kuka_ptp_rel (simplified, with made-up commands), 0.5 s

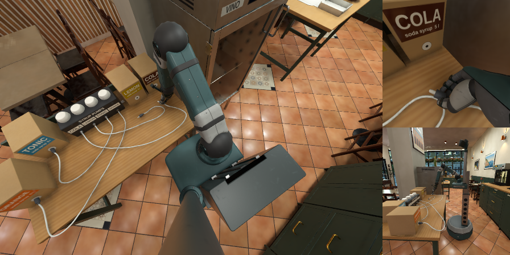R joints -3 47 115 -3 68, 558 59 857, 4 56 -83, 53 -72 -46, 12, tips 15 33 124, 23 61 125, 6 59 125. Torso joints 716. Base. Camera -10 144 1644, 34 -20 -92, -50 -87 0

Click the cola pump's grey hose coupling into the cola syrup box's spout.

PTP_REL {A1 3.01, A2 5.78, A3 -18.07, A4 23.89, A5 22.27}
GRIP(0.0)
